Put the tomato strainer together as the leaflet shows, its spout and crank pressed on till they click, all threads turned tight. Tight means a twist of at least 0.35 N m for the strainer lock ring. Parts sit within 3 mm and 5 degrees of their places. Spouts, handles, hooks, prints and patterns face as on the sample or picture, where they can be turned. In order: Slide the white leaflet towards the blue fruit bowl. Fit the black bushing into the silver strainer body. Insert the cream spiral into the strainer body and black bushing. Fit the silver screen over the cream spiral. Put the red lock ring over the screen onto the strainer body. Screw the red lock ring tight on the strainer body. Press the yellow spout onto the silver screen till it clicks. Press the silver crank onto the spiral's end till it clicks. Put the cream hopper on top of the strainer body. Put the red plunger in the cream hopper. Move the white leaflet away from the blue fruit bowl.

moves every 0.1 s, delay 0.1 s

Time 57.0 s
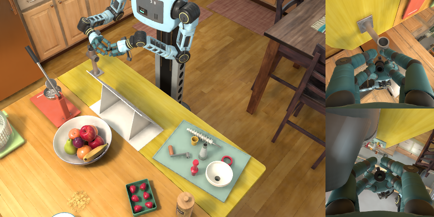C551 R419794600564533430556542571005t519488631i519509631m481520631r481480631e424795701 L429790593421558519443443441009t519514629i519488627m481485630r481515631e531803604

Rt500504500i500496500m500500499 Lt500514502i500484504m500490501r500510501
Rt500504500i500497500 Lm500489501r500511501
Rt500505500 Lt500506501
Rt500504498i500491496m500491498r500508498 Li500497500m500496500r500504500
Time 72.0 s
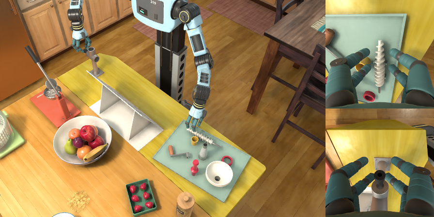C551 R381806619506598482570508571042t519471631i519529631m481517630r481483630e381742704 L543825487488598482556521580036t519526631i519474631m481474631r481527631e560789570

hold
hold
R502500501
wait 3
R500500501499500500500
R500500501498500499500
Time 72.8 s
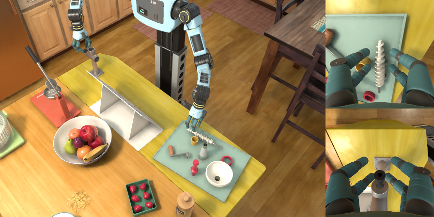C551 R381806618506598482570508571042t519471631i519529631m481517630r481483630e381742704 L543825487488598482556521580036t519526631i519474631m481474631r481527631e560789570

R501500501496500496500
R502500500495499494500
R502501500493499492500
R502502500491499491500
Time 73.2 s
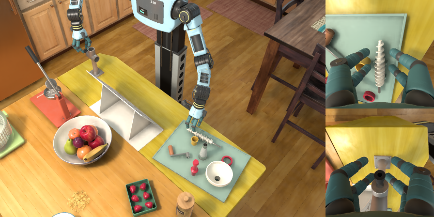C551 R381807618509598480570509571042t519471631i519529631m481517630r481483630e382741706 L543825487488598482556521580036t519526631i519474631m481474631r481527631e560789570

R501502500491499491500
R501501500492500492500
R501501500494500494500
hold
